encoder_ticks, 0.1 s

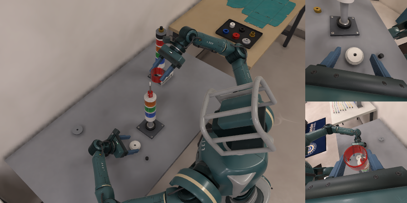R joints 106 46 -69 96 -52 70 -23, 451 -67 408, 12 81 -58, 99 -15 0, 55. L joints 61 44 -69 81 -55 76 -85, 458 119 42, -28 -77 -57, -94 34 0, 80. Torso joints 264. Base. Camera -38 552 1239, 39 -47 -79, -77 -64 0
3258,2568,1262,3135,1457,2842,1788,55,2737,2550,1257,2975,1417,2914,1085,80,264,0,0,2048

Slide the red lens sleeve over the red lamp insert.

3244,2497,1269,3052,1477,2876,1720,49,2737,2550,1257,2974,1418,2914,1084,80,264,0,0,2048
